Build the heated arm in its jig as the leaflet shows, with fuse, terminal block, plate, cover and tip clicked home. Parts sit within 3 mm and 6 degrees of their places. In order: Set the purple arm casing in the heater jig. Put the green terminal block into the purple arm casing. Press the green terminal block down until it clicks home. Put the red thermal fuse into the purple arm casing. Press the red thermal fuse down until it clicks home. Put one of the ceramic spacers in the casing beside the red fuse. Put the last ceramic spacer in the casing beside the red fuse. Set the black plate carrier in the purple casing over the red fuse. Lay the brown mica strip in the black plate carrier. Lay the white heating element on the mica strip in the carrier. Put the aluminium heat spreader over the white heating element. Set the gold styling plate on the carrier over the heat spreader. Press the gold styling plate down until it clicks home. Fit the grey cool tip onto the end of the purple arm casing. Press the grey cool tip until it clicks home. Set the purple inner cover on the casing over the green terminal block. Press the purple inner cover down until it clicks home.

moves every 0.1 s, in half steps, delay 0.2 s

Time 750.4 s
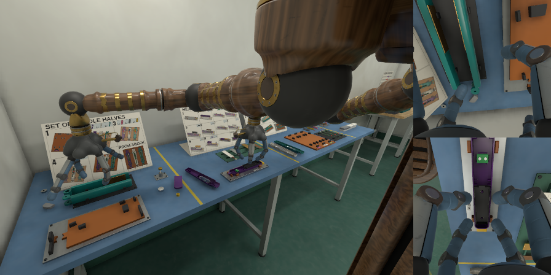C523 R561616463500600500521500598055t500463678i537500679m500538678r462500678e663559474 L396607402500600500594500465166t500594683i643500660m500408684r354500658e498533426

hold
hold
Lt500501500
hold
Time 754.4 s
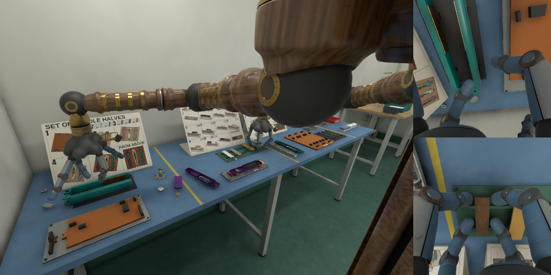C523 R590629528500600500403500522051t500465678i535500679m500535679r465500679e680541477 L396606403500600500594500465047t500533679i645500658m500467679r355500659e498533426

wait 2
Rt500504500i495500500m500495500r505500500
hold
Rt500504500i495500500m500495500r505500500
Rt500504500i495500500m500495500r505500500
Rt500504500i495500500m500495500r505500500
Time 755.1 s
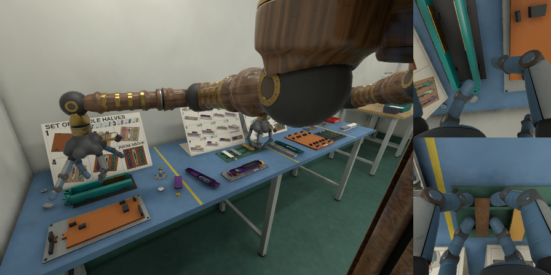C523 R590629528500600500403500522042t500469679i530500679m500530679r470500679e680541477 L396606403500600500594500465047t500534679i646500657m500467679r356500659e498533426

Rt500501499i496500498m500497498r503500498
Ri497500498r503501498
Rm499498498
Ri499499499r502501499
hold
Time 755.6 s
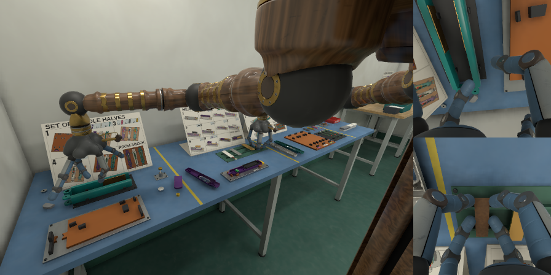C523 R590629528500600500403500522041t500469678i529500679m501529678r471499679e680541477 L396606403500600500594500465047t500534679i646500657m500467679r356500659e498533426

hold
R502490498
R502478498
R500460498
R498448494500504500500
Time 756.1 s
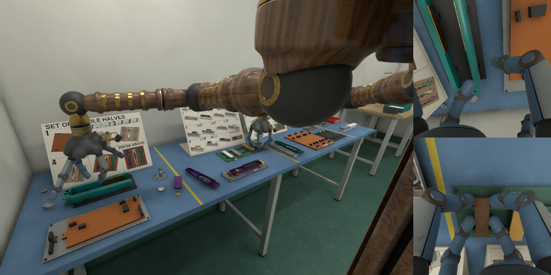C523 R590627528500600500403500522041t500469678i529500678m501529678r471499679e681540477 L396606403500600500594500465047t500534679i646500657m500467679r356500659e498533426

R490448477500516500500
R482458453500530500500i498498499m498499500r502502499e498488504
R472468432500546500500e494498502
R465478415498558500500e488512501
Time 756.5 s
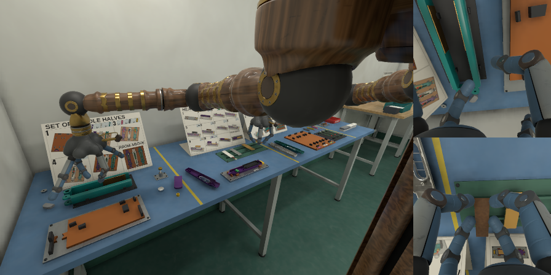C523 R587617523500600501406500534041t500469678i529500678m501529678r471499679e682536478 L396606403500600500594500465047t500534679i646500657m500467679r356500659e498533426

R458488407498564500500e482522499
R460494405498564500500
R458498405498564500500
R458500405498566500500
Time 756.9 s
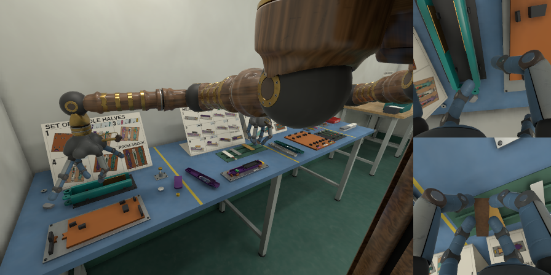C523 R580614506500600501427500569041t500469678i529500678m500530679r471500679e680540477 L396606402500600500594500465047t500534679i646500657m500467679r356500659e498533426

R460500405500566500500e464536497
R460500405500564500500e460534497
R460500407498564500500e455540494
R463502411498562500500e453544490
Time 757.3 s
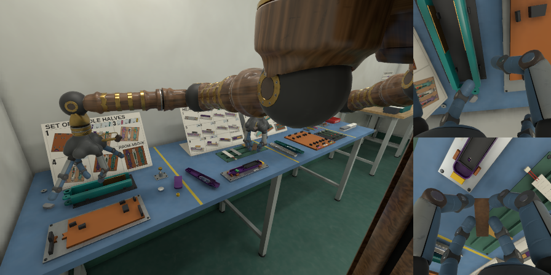C523 R571614485500600501469499595041t500469678i529500678m500530679r470500679e673548476 L396607402500600500594500465047t500534679i646500657m500467679r356500659e498533426

R468504422500554500500e457540489
R475504438500542500500e463534491
R485508461498528500500e477524492
R492510479498514500500
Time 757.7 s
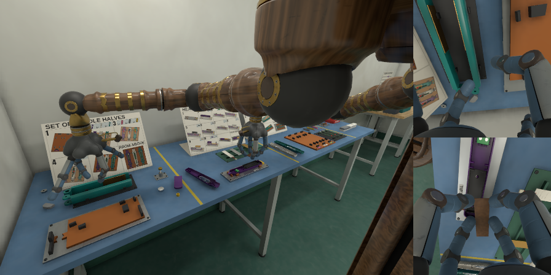C523 R563615467501600501512499599041t500469678i529500678m500530679r470500679e665557474 L396607402500600500594500465047t500534679i646500657m500467679r356500659e498533426

R499506492
hold
hold
hold
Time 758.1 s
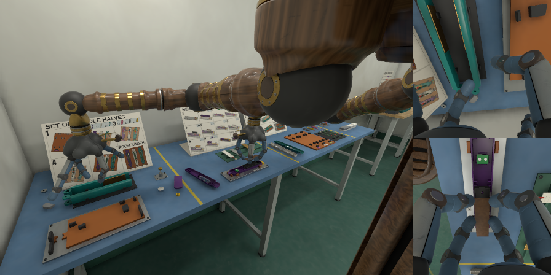C523 R561616463501600500522500598041t500469678i529500678m500530679r470500679e663559474 L396607402500600500594500465047t500534679i646500657m500467679r356500659e498533426

R502506498
R502516498
R502522500500502500500
R502522500
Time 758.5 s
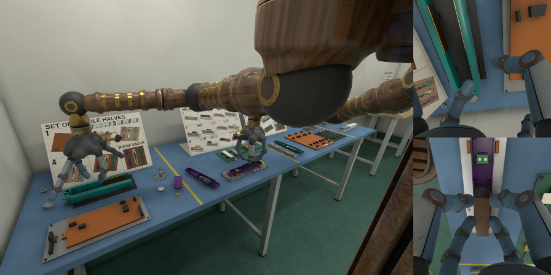C523 R561619463501600500522500598041t500469678i529500678m500530679r470500679e663560473 L396607402500600500594500465047t500534679i646500657m500467679r356500659e498533426

R502518498
R502510498
hold
Ri499499500m498498499r502500499
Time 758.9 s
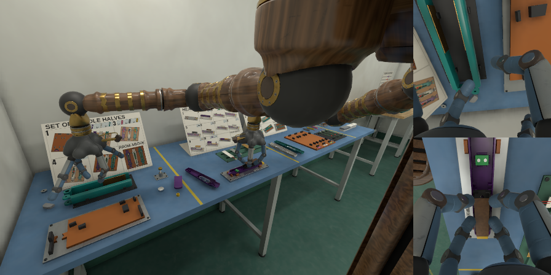C523 R561622463501600500523500597041t500469678i529500678m500530679r470500679e664562472 L396607402500600500594500465047t500534679i646500657m500467679r356500659e498533426

hold
hold
Ri499500500m499499500r501501500
Rt500499500m501500500r500501500
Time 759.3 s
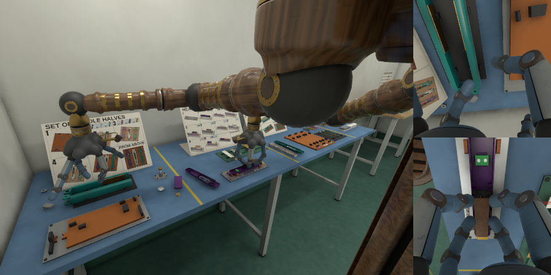C523 R561622463501600500523500597041t500469678i530500679m500530678r470499678e664562472 L396607402500600500594500465047t500534679i646500657m500467679r356500659e498533426

Ri501500500m500501500r499501500
Rt500498500i502500500m500502500r498500500
Rt500498500i503500500m499503500r497500500
Rt500498500
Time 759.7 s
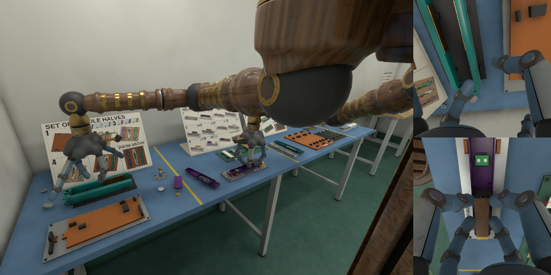C523 R561622463501600500523500597044t500467678i531500679m500531679r469499679e664562472 L396607402500600500594500465047t500534679i646500657m500467679r356500659e498533426

Rt500499500i503500500m500503500r497500500
Rr498501500
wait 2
R502496498t500502501i497500500m500497500r503500500
R502492498t500507501i491500500m500492500r508500500
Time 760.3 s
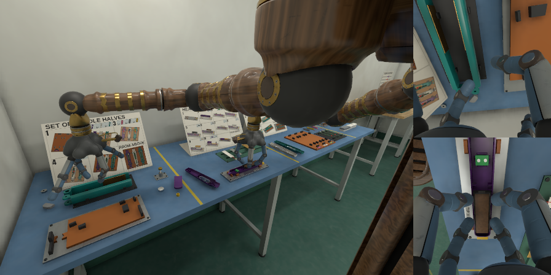C523 R561622463501600500523500597049t500466678i534500679m500534679r466500679e664562472 L396607402500600500594500465047t500534679i646500657m500467679r356500659e498533426

R500490500t500511500i488500500m500488500r512500500
R502492500t500513500i487500500m500488500r512500500
R512494505t500513500i488500500m500487500r513500500
R523496512t500505497i491500496m500492496r508500496
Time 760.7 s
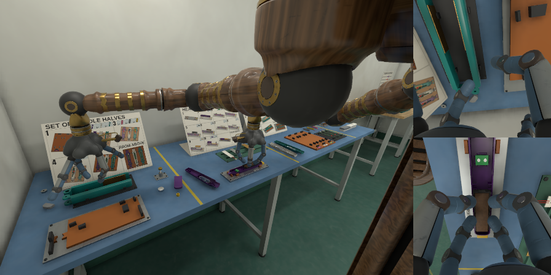C523 R561621463501600500523500597024t500479679i522500680m500523679r478500679e664561472 L396607402500600500594500465047t500534679i646500657m500467679r356500659e498533426

R525498514t500518489i472500483m500473484r527500484
R525500514t500501499i498500499m500498499r502500499e524494500
R525500514t500511495i485500491m500485492r515500492e524494500
R525498514t500507497i491500495m500490495r509500495e524494500
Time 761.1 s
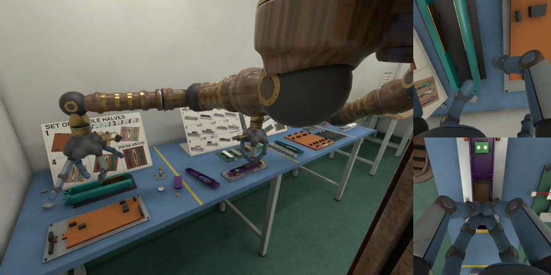C523 R566621466500600500523500597004t500487675i510500675m500511675r489500675e669561472 L396607402500600500594500465047t500534679i646500657m500467679r356500659e498533426

R527498514t500501500i499500500m500499500r501500500
R525500512t500498502i503500502m500503502r497500502
R517502507t500498501
R506504502t500499502i503500503m500502503r497500503
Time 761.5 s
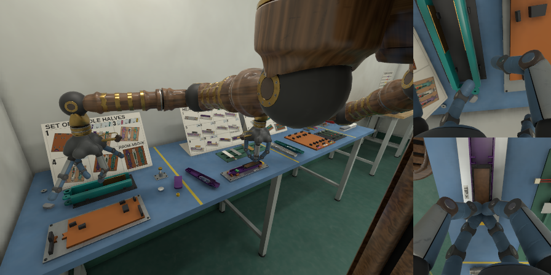C523 R571621470500600500523500597007t500486677i512500676m500513676r488500676e674560471 L396606402500600500594500465047t500534679i646500657m500467679r356500659e498533426

R500504500t500503498i496500498m500495498r504500498
R500504500t500514492i480500488m500480488r520500488
R502504498t500499501i502500501m500501501r499500501
R502504498
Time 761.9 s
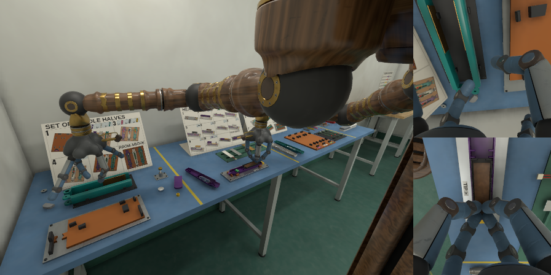C523 R571622470501600499523500597003t500488676i511500676m500511676r489500676e675560471 L396607402500600500594500465047t500534679i646500657m500467679r356500659e498533426

R500502498
R498500496m500502501r498500501
R496502494
R494502495m501502501r498501501
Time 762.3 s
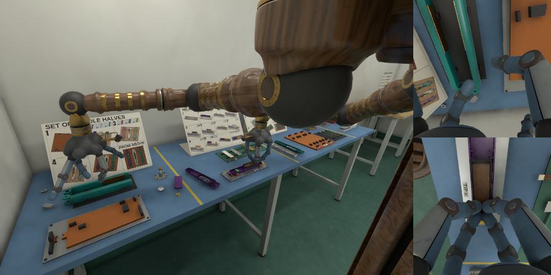C523 R571622470501600500523500597008t500485679i515500679m499513678r486500678e675561471 L396606402500600500594500465047t500534679i646500657m500467679r356500659e498533426

R496500494
R496500494m501503501
R496502494
R496502496
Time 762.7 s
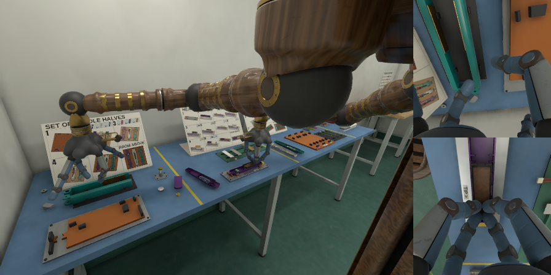C523 R570622469501600500523500597009t500485679i515500679m500514679r486501679e673561471 L396607402500600500594500465047t500534679i646500657m500467679r356500659e498533426

R496500496m501502501r498499501
R498500494
hold
Rr499499501
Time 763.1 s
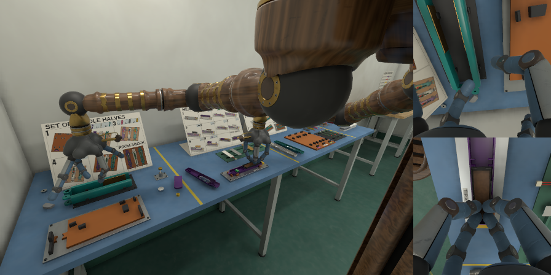C523 R569622468501600500523500597011t500485679i515500679m500515679r485500679e672561471 L396607402500600500594500465047t500534679i646500657m500467679r356500659e498533426

hold
Rm500501501
Rm500500501
R500502500
Rr499499500
Rt500498500i502500500m500503501r497499500
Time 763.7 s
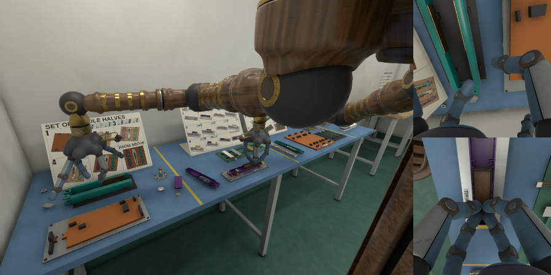C523 R569622468501600500523500597010t500485679i515500679m500515679r485500679e672561471 L396606402500600500594500465047t500534679i646500657m500467679r356500659e498533426

R502498498
R502494498m500504500r497500500
R502490498r499501500
R502490498m500500499r501501500
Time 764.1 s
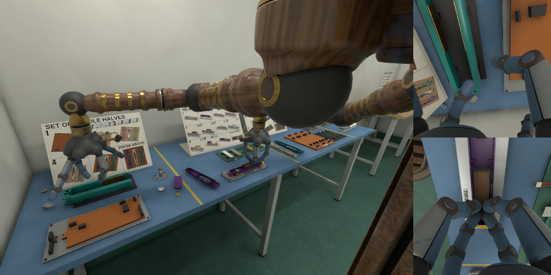C523 R569622468501600500523500597013t500484679i516500679m500516680r483499679e672561471 L396607402500600500594500465047t500534679i646500657m500467679r356500659e498533426

hold
R502496500m500499500
hold
hold
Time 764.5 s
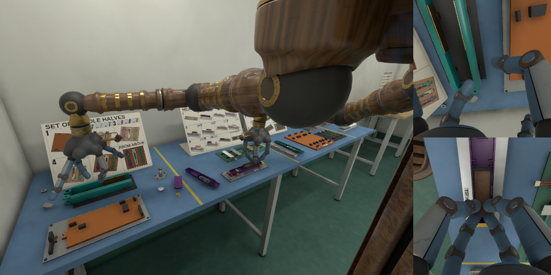C523 R569621468501600500523500597014t500483679i517500679m500517679r483500679e672561471 L396606402500600500594500465047t500534679i646500657m500467679r356500659e498533426

R493500493t500497500i503500500m500502500r497500500
R485500487t500492500i509500500m500508500r492500500e482498505
R483500485t500487500i514500500m500514500r486500500e478496506
R483500487t500485500i515500500m500516500r484500500
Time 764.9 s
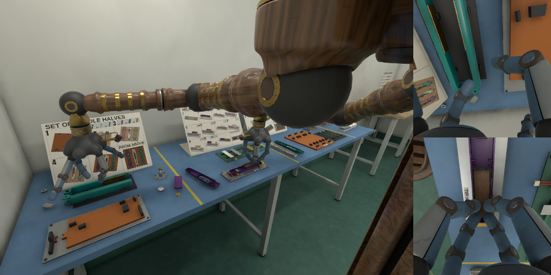C523 R568621467501600499523500597017t500482679i518500678m500518679r482500679e670561472 L396606402500600500594500465047t500534679i646500657m500467679r356500659e498533426

R483502487
R483502487r494500500
R485500487
R485498487
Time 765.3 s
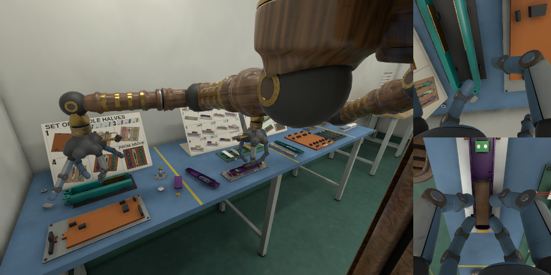C523 R563621465501600500523500597048t500466679i533500678m500533679r466500679e666561472 L396607402500600500594500465047t500533679i646500657m500467679r356500659e498533426

hold
R498500496
hold
hold
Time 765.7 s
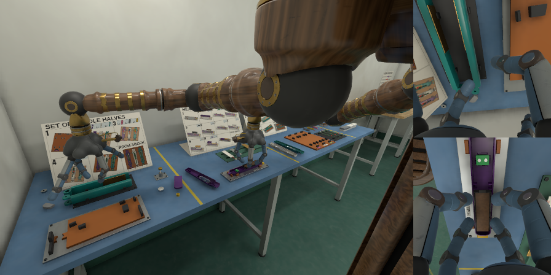C523 R561621463501600500523500597050t500465679i534500678m500535679r466500679e663562472 L396607402500600500594500465047t500534679i646500657m500467679r356500659e498533426

R502496500t500503500i498500500m500498500r502500500
R502494500t500508500i493500500m500492500r508500500
Rt500512500i489500500m500488500r512500500
R504496500t500512500i489500500m500488500r512500500
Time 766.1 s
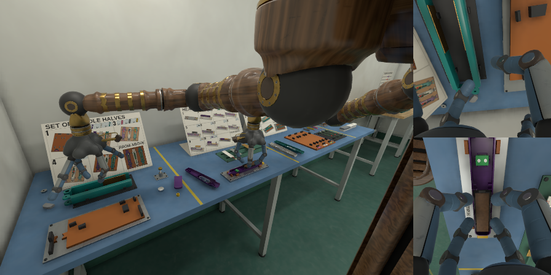C523 R561621463501600500523500597045t500468679i532500679m500533679r468500679e663562472 L396607402500600500594500465047t500534679i646500657m500467679r356500659e498533426

R512496505t500512500i488500500m500487500r513500500
R521498510t500505500i490500500m500494500r506500500
R525500514t500505500i495500500m500494500r506500500
R527498514t500503499i496500498m500495498r505500498e526492500
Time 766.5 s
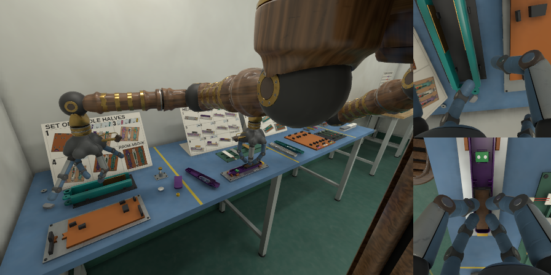C523 R563621465501600500522500597016t500483679i518500679m500519679r482500679e666561472 L396607402500600500594500465047t500534679i646500657m500467679r356500659e498533426

R527498516t500511495i487500492m500485492r515500492
R525500514t500503499i496500499m500495498r505500498
R525500514t500506496i490500495m500490494r510500494
R523498512t500497501i503500502m500503502r497500502
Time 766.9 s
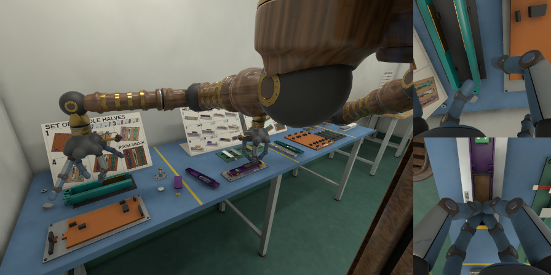C523 R568621468500600500523500597004t500488677i512500676m500512677r489500677e672560471 L396606402500600500594500465047t500534679i646500657m500467679r356500659e498533426

R517500507i503500502m500503502
R506504502
R502506500
R500506498t500500501
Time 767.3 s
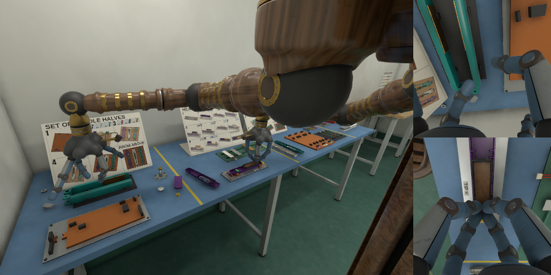C523 R572621470500600500523500597009t500485678i514500678m500514678r486500678e675560471 L396606402500600500594500465047t500534679i646500657m500467679r356500659e498533426

R500504498
R502504498
R500502498
R498502496
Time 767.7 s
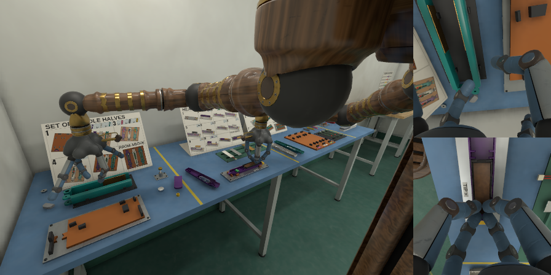C523 R571622470501600500523500597009t500485679i515500679m500514678r486500678e675561470 L396606402500600500594500465047t500534679i646500657m500467679r356500659e498533426

R496502494
R496502494m500501501r499500501
R496500496
R496498496t500499500
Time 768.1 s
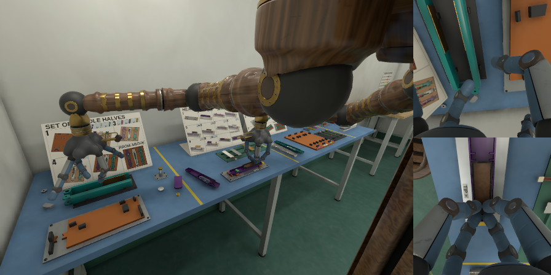C523 R570623469501600500523500597009t500486679i515500679m500515679r485500679e674561470 L396607402500600500594500465047t500534679i646500657m500467679r356500659e498533426

R496500494
R496500494
R498500494
R498500496
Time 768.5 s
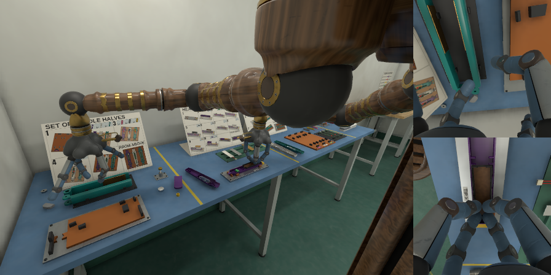C523 R569623469501600500523500597010t500485679i515500679m500515679r485500679e672562471 L396606402500600500594500465047t500534679i646500657m500467679r356500659e498533426

hold
hold
Rr500500499
hold
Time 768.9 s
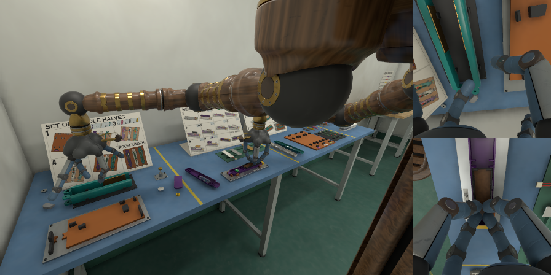C523 R569623468501600500523500597010t500485679i515500679m500515679r485500679e672562471 L396606402500600500594500465047t500534679i646500657m500467679r356500659e498533426

hold
R502496498t500498500i502500500m500502499r497500500e498492504
R502492498t500497500m500502500r498500501
R500488498t500498500r498500501
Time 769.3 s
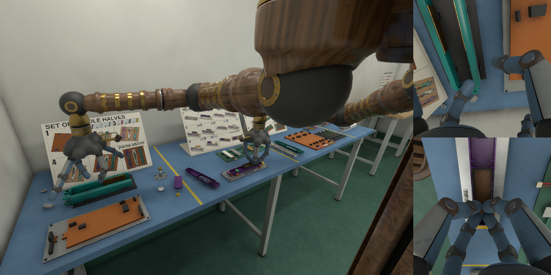C523 R569622468501600500523500597010t500485679i515500679m500515679r485500678e672561471 L396606402500600500594500465047t500534679i646500657m500467679r356500659e498533426

R500490500
R502494500
hold
R502498498
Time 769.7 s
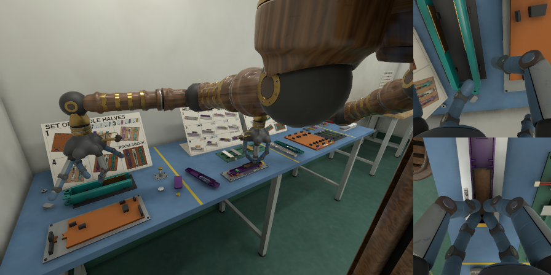C523 R569621468501600500523500597014t500483679i516500679m500516679r483500679e672560471 L396607402500600500594500465047t500534679i646500657m500467679r356500659e498533426

hold
R500498498t500497500i503500500m500503500r497500500
R493500493t500492500i509500500m500509500r491500500
R487500489t500487500i514500500m500514500r486500500
R483500487t500486500i516500500m500516500r485500500
R483500487t500490500
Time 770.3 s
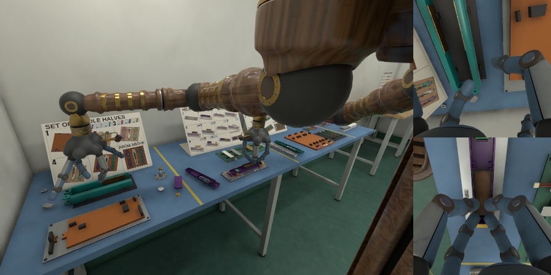C523 R567621467501600500523500597029t500475679i524500678m500524679r476500679e670561471 L396606402500600500594500465047t500534679i646500657m500467679r356500659e498533426

R483500487
R483500485
R485500485
R485500489
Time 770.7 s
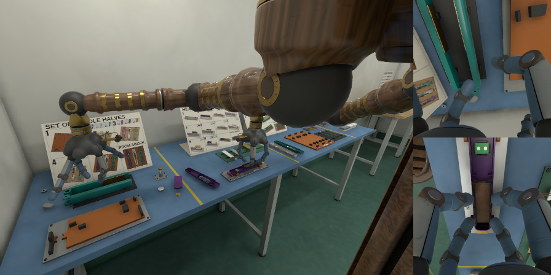C523 R562621464501600499523500597050t500465679i535500678m500535679r466500679e666561472 L396607402500600500594500465047t500534679i646500657m500467679r356500659e498533426

R491500493
hold
hold
hold
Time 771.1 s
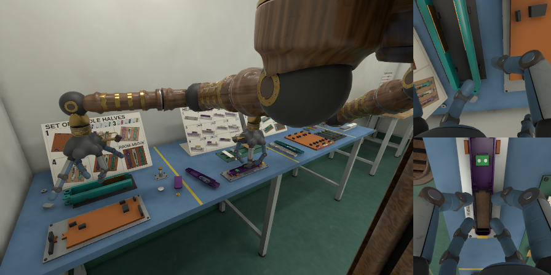C523 R561621463501600500523500597050t500465679i535500678m500535679r466500679e663562472 L396607402500600500594500465047t500534679i646500657m500467679r356500659e498533426

R502490498t500499500m500501500r498500500e498490506
R500480500500498502500
R493472513500484502500r499500500
R486470523500466500500
R475476538500446500500
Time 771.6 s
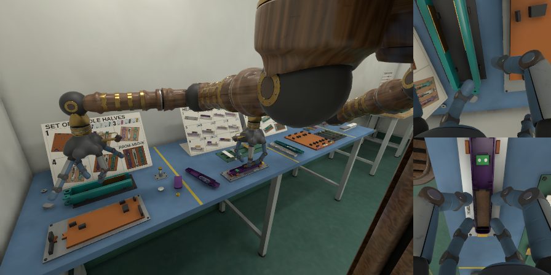C523 R560619464500600500520500598052t500464679i535500678m500536679r464500679e663559473 L396607402500600500594500465047t500534679i646500657m500467679r356500659e498533426

R466484549500430500500e466448525
R464490555500424500500e464446525
R462494557500422500500e463454519
R462496557502420502500e465460515
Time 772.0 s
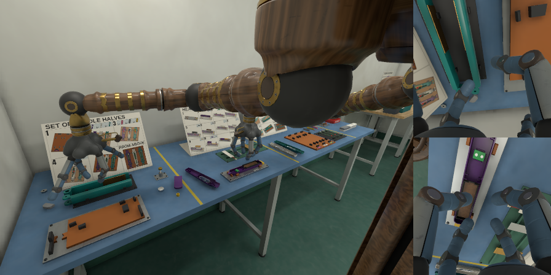C523 R554614473501600500476501597052t500464679i535500678m500536679r464500679e657548479 L396606402500600500594500465047t500534679i646500657m500467679r356500659e498533426

R464498557502420502500e463464511
R466502555500422502500e460474507
R466502553500424502500e458476505
R469504545502436502500e460482503
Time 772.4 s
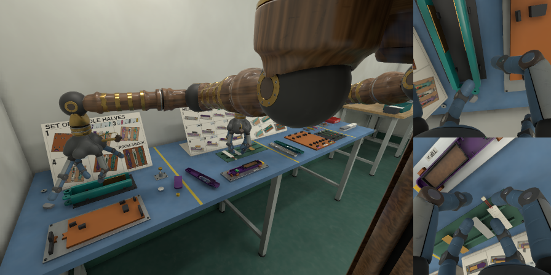C523 R545614486501600500425501566052t500464679i535500678m500536679r464500679e648540481 L396606402500600500594500465047t500534679i646500657m500467679r356500659e498533426

R477506536502450502500e468490501
R488510521502468502500e478498500
R497512508502484500500
R500508502
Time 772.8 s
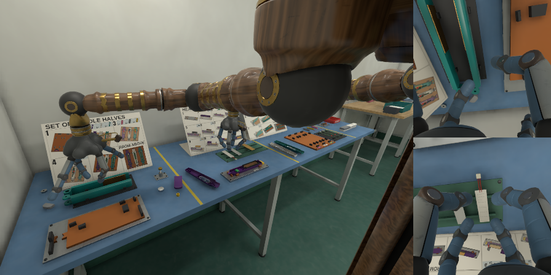C523 R539616496500600500403500525052t500464679i535500678m500536679r464500679e642537482 L396607402500600500594500465047t500534679i646500657m500467679r356500659e498533426

hold
R502498498500500502500
hold
hold
